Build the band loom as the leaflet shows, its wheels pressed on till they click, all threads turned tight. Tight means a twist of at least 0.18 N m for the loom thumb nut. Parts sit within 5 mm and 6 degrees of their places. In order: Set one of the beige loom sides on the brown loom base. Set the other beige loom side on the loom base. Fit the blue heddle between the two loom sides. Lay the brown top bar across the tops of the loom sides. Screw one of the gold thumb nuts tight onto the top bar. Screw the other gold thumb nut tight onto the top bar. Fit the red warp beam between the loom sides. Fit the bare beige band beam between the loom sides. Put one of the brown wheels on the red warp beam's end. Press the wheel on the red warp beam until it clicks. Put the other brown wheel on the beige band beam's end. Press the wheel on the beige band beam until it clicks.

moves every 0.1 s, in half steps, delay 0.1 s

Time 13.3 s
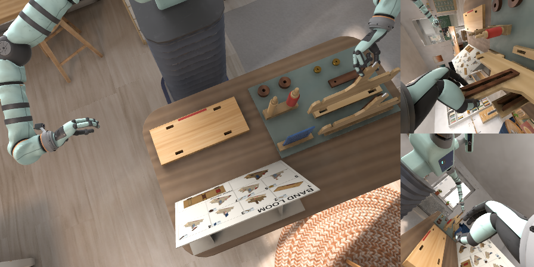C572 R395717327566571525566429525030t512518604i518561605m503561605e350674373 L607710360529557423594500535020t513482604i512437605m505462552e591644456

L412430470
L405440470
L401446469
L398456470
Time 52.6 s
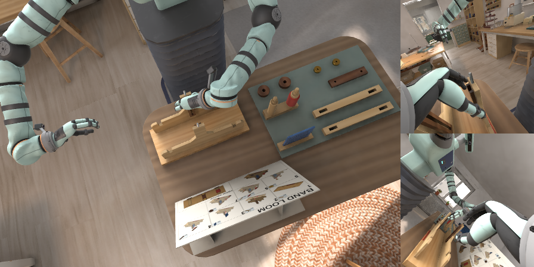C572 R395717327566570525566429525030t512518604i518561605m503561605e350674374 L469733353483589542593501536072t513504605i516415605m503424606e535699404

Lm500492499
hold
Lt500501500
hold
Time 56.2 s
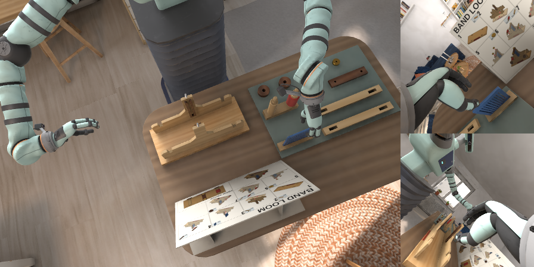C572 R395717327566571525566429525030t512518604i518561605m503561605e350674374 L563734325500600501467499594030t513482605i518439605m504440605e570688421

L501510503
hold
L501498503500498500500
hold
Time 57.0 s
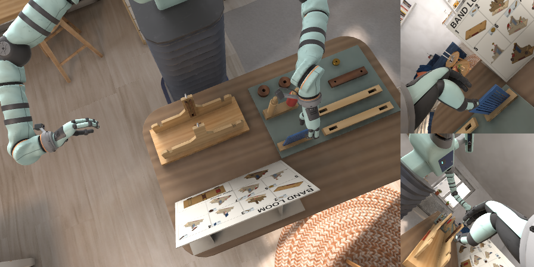C572 R395717327566570525566429525030t512518604i518561605m503561605e350674374 L563737325501600500465500594027t513480605i518440605m504440605e568690421

L501532506t500499500i500503500m500503500
L500536504t501491498i500506499m500504499
L500534504t499507502i500498501m500500501
L501526503
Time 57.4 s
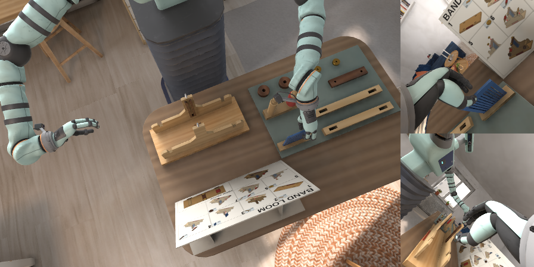C572 R395717327566571525566429525030t512518604i518561605m503561605e350674374 L563745326500600501465500594014t513472603i518446604m504444605e567693421

L501516503
hold
hold
hold
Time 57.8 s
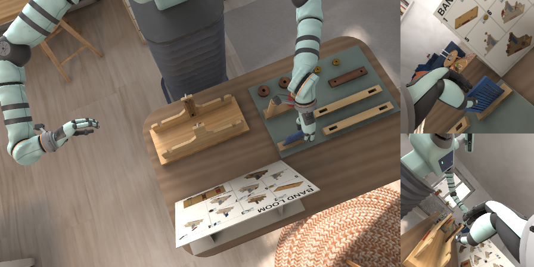C572 R395717327566571525566429525030t512518604i518561605m503561605e350674374 L563749326501600500465500594021t512477605i518444605m504443606e565694421

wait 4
Lt500493500i500504500m500506500
hold
Li500505500m500506500
Lt500494499i500505500m500506499
Lt500495500i500505500m500506500
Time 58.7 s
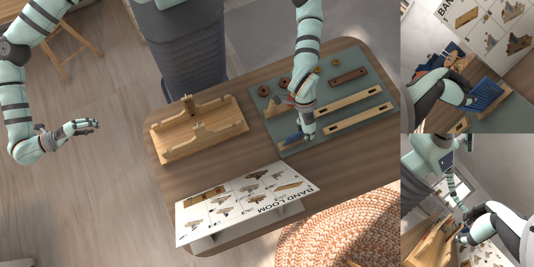C572 R395717327566570525566429525030t512518604i518561605m503561605e350674374 L563749326501600500465500594011t513472605i518447605m504449606e565694421

Lt500495500i500505500m500506500
Lt500499500i500505500m500501500
Lt500501499i500505500m500499499
Lt500496499i500502500m500502499
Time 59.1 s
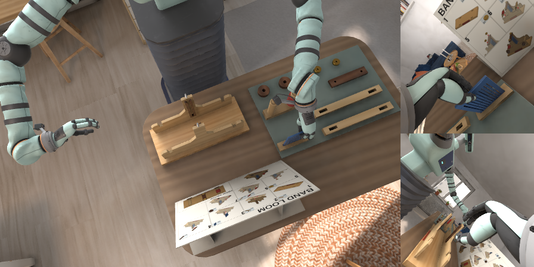C572 R395717327566570525566429525030t512518604i518561605m503561605e350674374 L563748326501600500465500594003t513469605i518452606m504453606e565694421

Lt501491498i500503499m500504499
Lt501486496i499504497m500506498
Lt501486495i499506497
Li499507497
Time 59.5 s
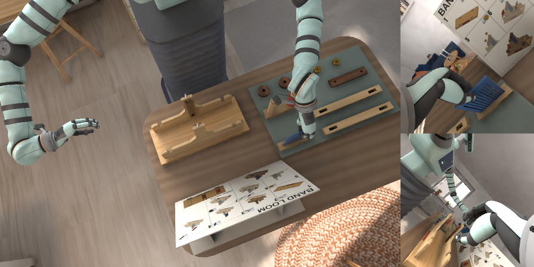C572 R395717327566570525566429525030t512518604i518561605m503561605e350674374 L563748326501600500465500594002t513468605i518453606m503453606e565694421

Lt501488496
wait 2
L502490501
L499478502
L495458504499506502500
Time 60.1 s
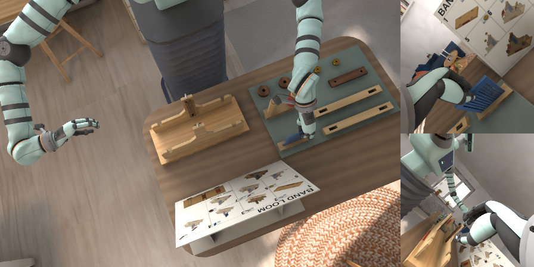C572 R395717327566571525566429525030t512518604i518561605m503561605e350674374 L563748326501600500465500594001t512467605i517453605m503453606e566694421

L490436505499516502500
L477414506500528500500
L462398511500538500500
L446390513500546500500
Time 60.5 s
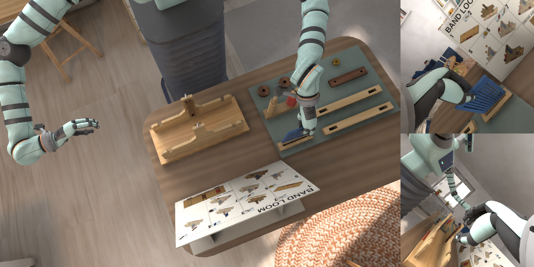C572 R395717327566570525566429525030t512518604i518561605m503561605e350674374 L560735326500600500477500597001t512467605i517453605m503454606e570689422

L434390514502550501500
L423394517502548501500
L413400518500546500500
L406408520502546501500
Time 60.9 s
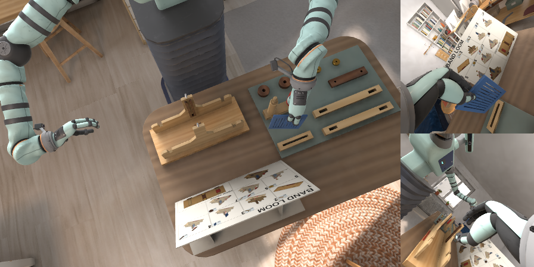C572 R395717327566570525566429525030t512518604i518561605m503561605e350674374 L546712329501600500512500599001t512467605i517453605m503454606e573680420

L401414522502546501500
L396420521501544503500
L391426522501542503500
L385436524502542501500
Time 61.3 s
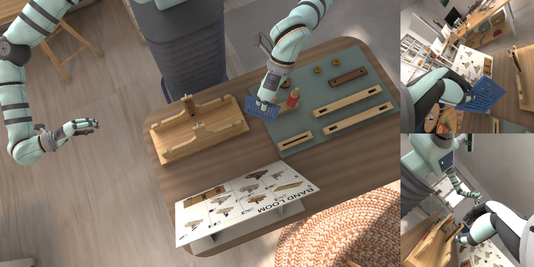C572 R395717327566570525566429525030t512518604i518561605m503561605e350674374 L524693333501600500545500589001t512467605i517453605m503454606e571671413

L381444523500544500500m500506497
L379456522499546502500
L381470523501548503500
L389494521502548501500
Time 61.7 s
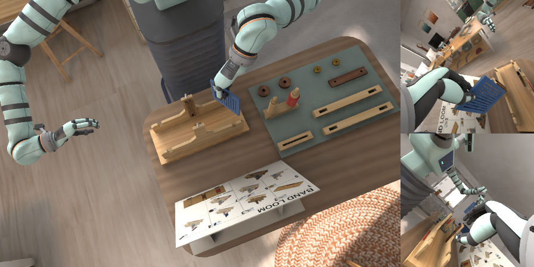C572 R395717327566571525566429525030t512518604i518561605m503561605e350674374 L498681337501600499572500569001t512467605i517453605m503454605e560664403

L404514517500546500500
L430530512499538502500
L456538510499526502500
L480532506499514502500
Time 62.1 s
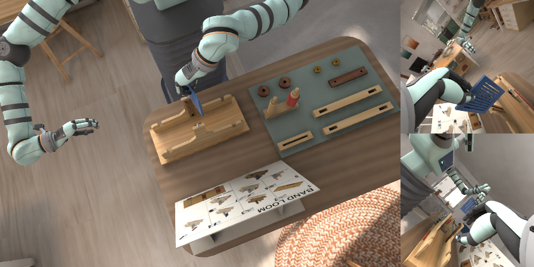C572 R395717327566570525566429525030t512518604i518561605m503561605e350674374 L476684340501600500591499541001t512467605i517453605m503454605e547666395

L494520506499506502500
hold
hold
L501498503500500500500
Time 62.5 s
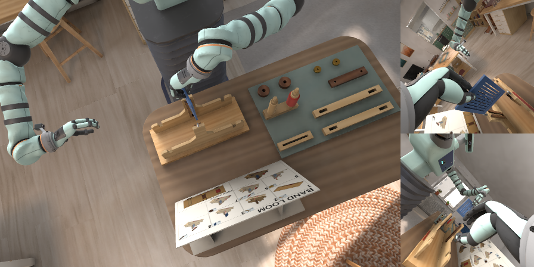C572 R395717327566571525566429525030t512518604i518561605m503561605e350674374 L473689341500600499594500535001t512467605i517453605m503454605e545670395

hold
L503498502
L506500499505502503500t500488496
L507504493510506506500
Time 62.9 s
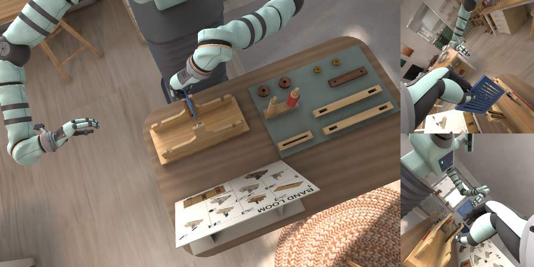C572 R395717327566570525566429525030t512518604i518561605m503561605e350674374 L473690340500600499594500534001t512467605i517453605m503454605e545670395

L509510487515510507500
L511516483516510508500
L506522490511506505500
L504524498502502501500
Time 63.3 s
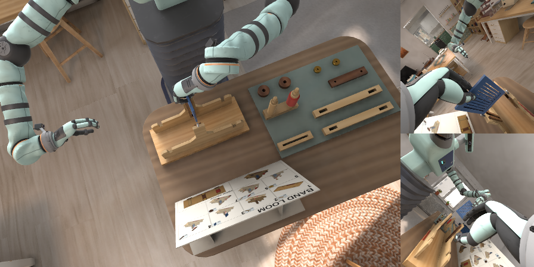C572 R395717327566571525566429525030t512518604i518561605m503561605e350674374 L474693338495599510596502529001t512467605i517453605m503454605e541671394

L500522507492500497500
L497520515487500494500
L498518518487500494500
L496518517486500496500
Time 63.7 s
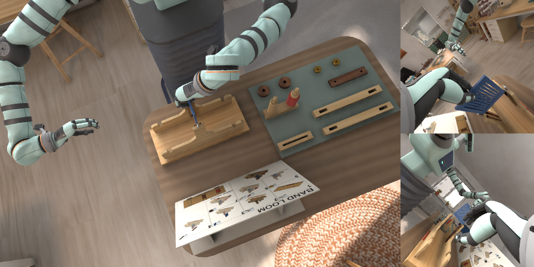C572 R395717327566571525566429525030t512518604i518561605m503561605e350674374 L474698338497600507596501528001t512467605i517453605m503454605e541674395

L496514514489500498500
L498510511
L500504507498502499500
hold
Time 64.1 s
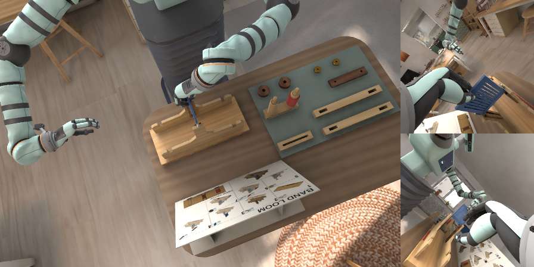C572 R395717327566570525566429525030t512518604i518561605m503561605e350674374 L473702340499600500596501528001t512467605i517453605m503454605e543678397

hold
hold
L501514503
L501536503e490530508
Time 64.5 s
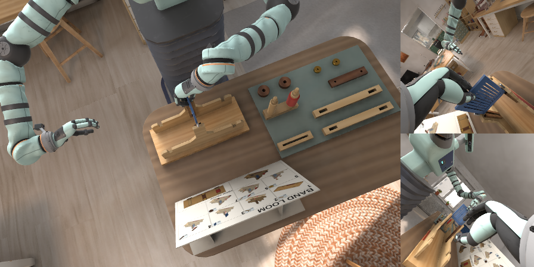C572 R395717327566570525566429525030t512518604i518561605m503561605e350674374 L473703340500600500596501527001t512467605i517453605m503454605e543678397

L502560504
L503580502t499489496m501506497
L501586503
L501582503
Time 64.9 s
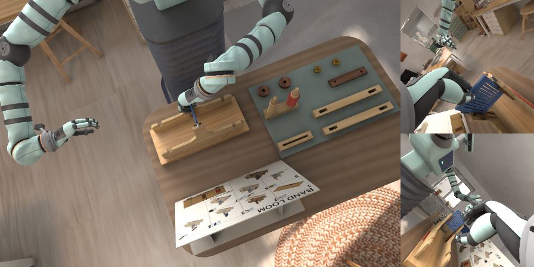C572 R395717327566571525566429525030t512518604i518561605m503561605e350674374 L474719340500600500596500527001t512468605i517453605m503454605e542687400

L502564504
L502544504
L501526503
L501510503
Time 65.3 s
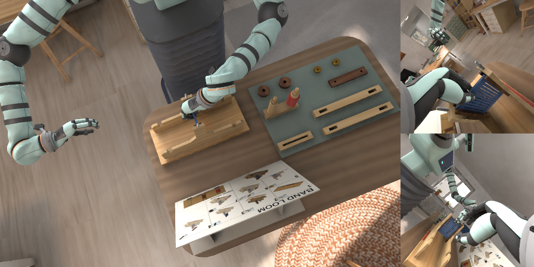C572 R395717327566571525566429525030t512518604i518561605m503561605e350674374 L474732340500600500596500527001t512468605i517453605m503454605e539695403

L501502503
hold
hold
L502498504498498499500t499491497i500505498m501505498
Lt500497499i500502499m500502499
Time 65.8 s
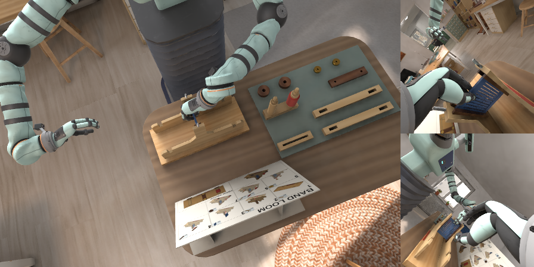C572 R395717327566571525566429525030t512518604i518561605m503561605e350674374 L473733340500600500596500527001t512468605i517453605m503454605e539695403

L501498503497500501500t500501500i500499500m500499500
L501496503t500501500i500499500
L502484504502500501500t500502500i500498500m500498500
L502470504t500502500i500497500m500497500
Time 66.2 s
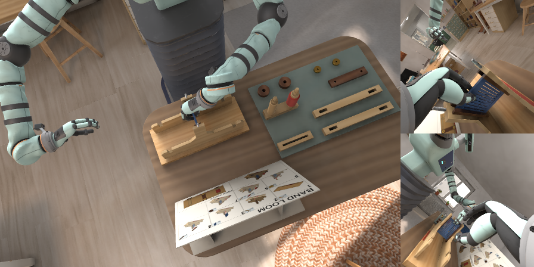C572 R395717327566570525566429525030t512518604i518561605m503561605e350674374 L473733340500600498596501527004t512469605i517452605m503453605e539696404

L503448502500498500500t500506500i500494500m500494500
L511426505500494500500t500510499i500489500m500489500
L531416511502484501500t500514499i500485500m500485500
L553416517501472503500t501517500i500483500m500483500
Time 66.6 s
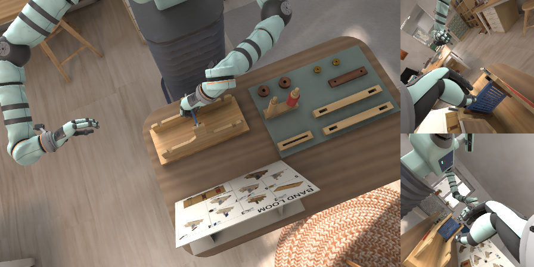C572 R395717327566570525566429525030t512518604i518561605m503561605e350674374 L474723340500600499596501529015t512474605i517446605m503447605e542691402

L581432526501466503500t501514500m500487500
L604452534501462503500e585488550
L617470540501462503500e585498567
L623486541501466503500e582498576
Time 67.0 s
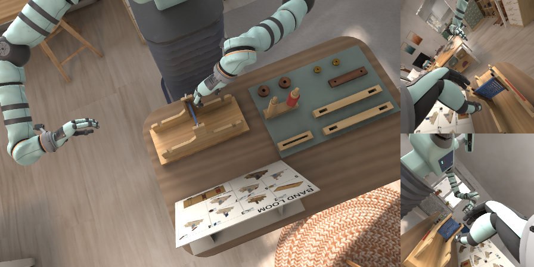C572 R395717327566570525566429525030t512518604i518561605m503561605e350674374 L491708345498600499585502552047t513491605i517430605m503431605e559685409

L625498542503468502500e576498585
L625506542503470502500e566498590
L625512542502472501500e556496593
L627516543503472499500e548496595
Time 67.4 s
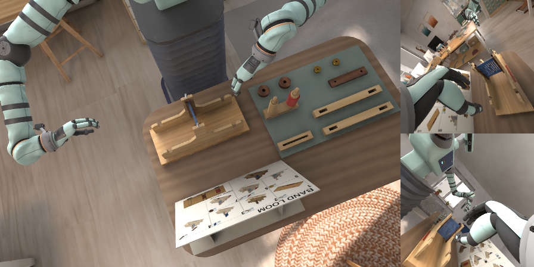C572 R395717327566570525566429525030t512518604i518561605m503561605e350674374 L518707354496600499569504572050t513492605i517430605m503430605e576685428

L626522545503472499500
L624526544501472498500
L623528541501472498500
L621532542503472499500
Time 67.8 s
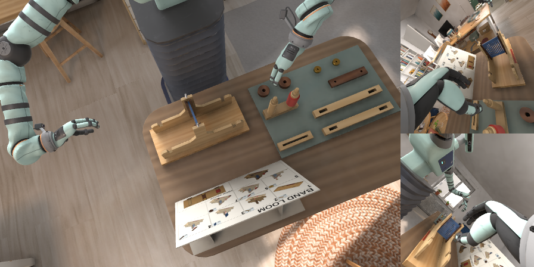C572 R395717327566570525566429525030t512518604i518561605m503561605e350674373 L546712363496600499552503585050t513492605i517430605m503430605e586684450

L619536541503470499500e507498571
L618538542501470498500
L616542541501468498500
L614548540501466498500
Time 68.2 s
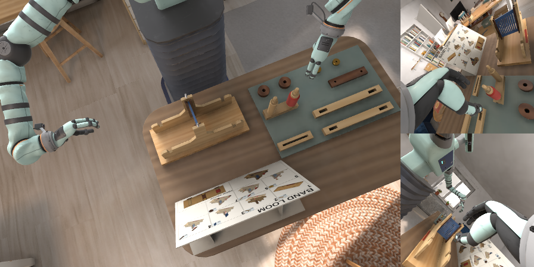C572 R395717327566570525566429525030t512518604i518561605m503561605e350674373 L573720372496600499532502595050t513492605i517430605m503430605e588682467

L613554539502466497500
L608558539502464497500
L602566537502460497500
L596574536502456497500
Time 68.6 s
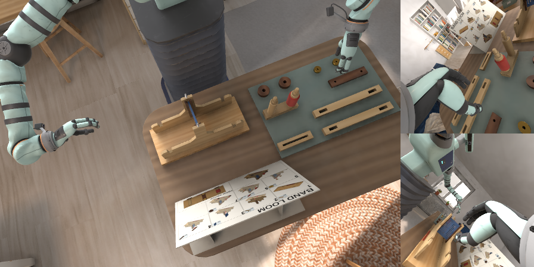C572 R395717327566571525566429525030t512518604i518561605m503561605e350674373 L598732381497600500506501600050t513492605i517430605m503430605e587684475

L583580530500456496500
L566584523500460496500
L543578518500470496500
L524566511501480498500
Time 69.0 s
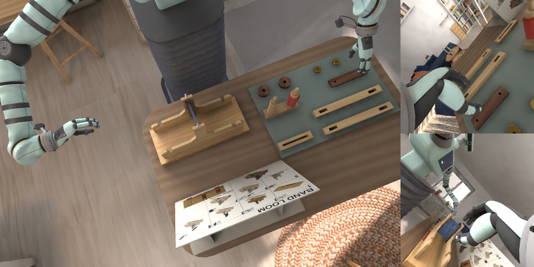C572 R395717327566571525566429525030t512518604i518561605m503561605e350674373 L617749387499600500474500597050t513492605i517430605m503430605e584690476

L509546504501490498500
L502526501
L497510501
hold
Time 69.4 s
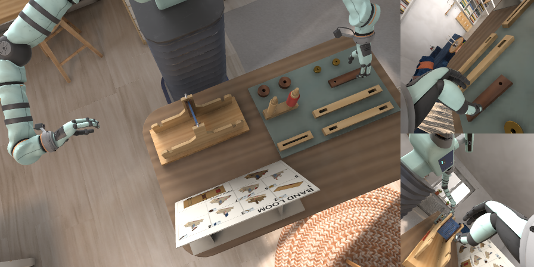C572 R395717327566571525566429525030t512518604i518561605m503561605e350674373 L620760389500600500465500594050t513492605i517430605m503430605e581696473

hold
hold
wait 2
L498498499
hold
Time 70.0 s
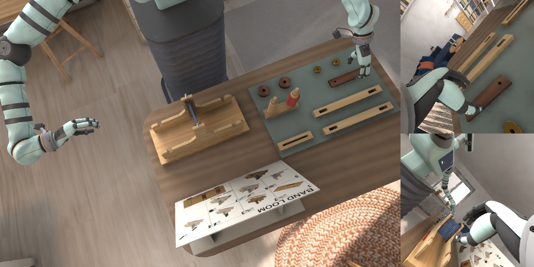C572 R395717327566571525566429525030t512518604i518561605m503561605e350674373 L620761389500600500465500594050t513492605i517430605m503430605e581696473

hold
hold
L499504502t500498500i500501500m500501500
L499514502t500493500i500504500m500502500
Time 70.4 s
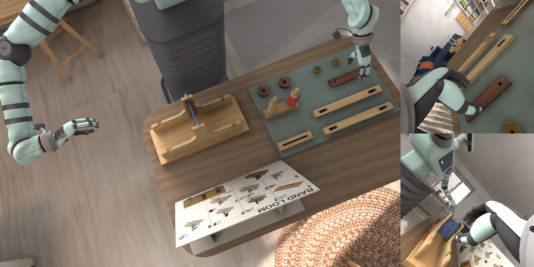C572 R395717327566571525566429525030t512518604i518561605m503561605e350674373 L620761388500600500465500594050t513492605i517430605m503430605e581696473

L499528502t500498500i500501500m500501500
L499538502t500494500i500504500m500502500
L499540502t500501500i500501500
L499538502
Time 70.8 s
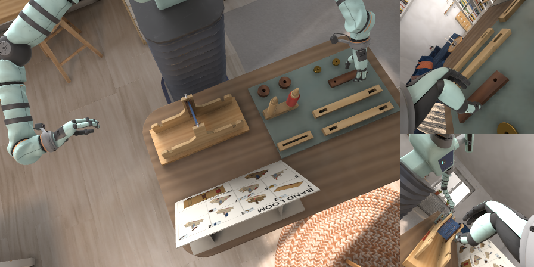C572 R395717327566571525566429525030t512518604i518561605m503561605e350674373 L620768388500600500465500594043t513487605i517433605m503431605e579700471

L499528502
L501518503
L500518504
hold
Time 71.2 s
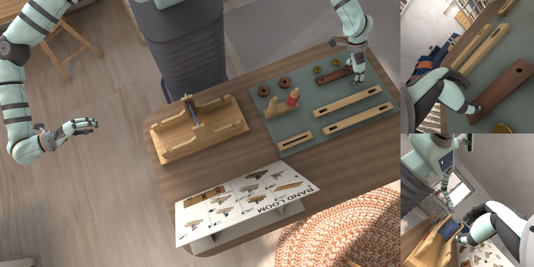C572 R394717327566570525566429525030t512518604i518561605m503561605e350674373 L619772388500600501465499594044t512489604i517433605m503432605e578702468

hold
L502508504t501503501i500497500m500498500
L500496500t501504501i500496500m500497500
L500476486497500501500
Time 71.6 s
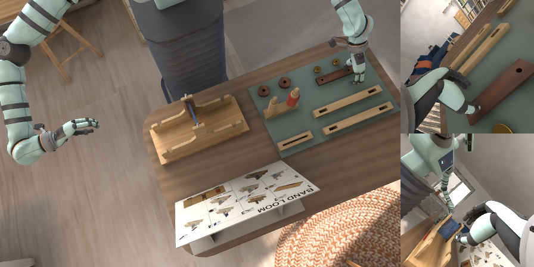C572 R395717327566570525566429525030t512518604i518561605m503561605e351674373 L620772388500600502465498594045t512489604i517432605m503431605e578702467

L496452466498498503500t500503500
L491446440498498503500t500500499
L487454420
L486470418499502497500t500499500
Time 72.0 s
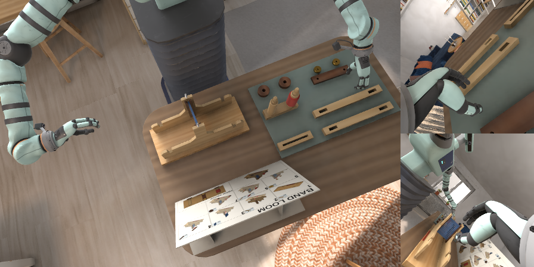C572 R395717327566571525566429525030t512518604i518561605m503561605e350674373 L618763377498600500464499593051t513493605i517429605m503429605e579700463

L488484426
L490492449499502497500
L493496474
L498498492499500497500
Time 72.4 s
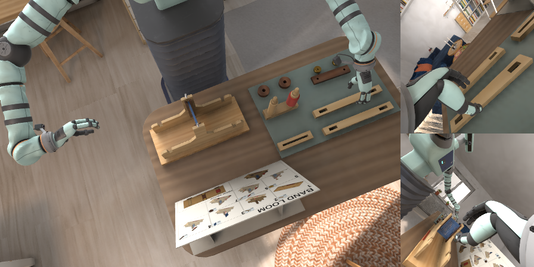C572 R395717327566571525566429525030t512518604i518561605m503561605e350674373 L616761363499600501466499594050t513492605i517429605m503429605e578699449

hold
hold
hold
hold
hold
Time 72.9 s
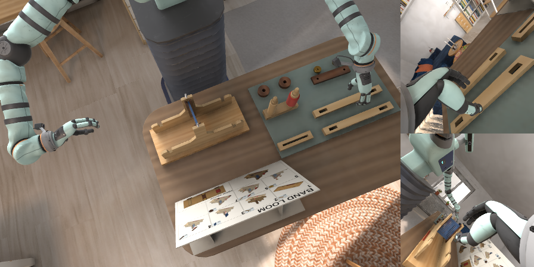C572 R395717327566571525566429525030t512518604i518561605m503561605e350674373 L616761362500600500466500594050t513492605i517429605m503429605e577699448

L501504503
L502514504t500495500i500503500m500502500
L504528505t500499500i500502500
L504538505t500498500m500501500
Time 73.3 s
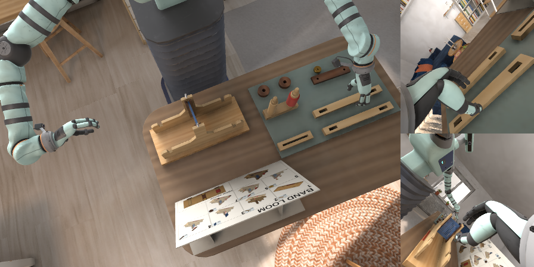C572 R395717327566571525566429525030t512518604i518561605m503561605e350674373 L616763362500600501466500594049t513491605i517430605m503429605e576700447

L502542501t500494500i500504500m500503500
L500538500t500499500i500501500m500501500
L501528503t500495500i500504500m500503500
L501518503t499502500i500499500m501500500
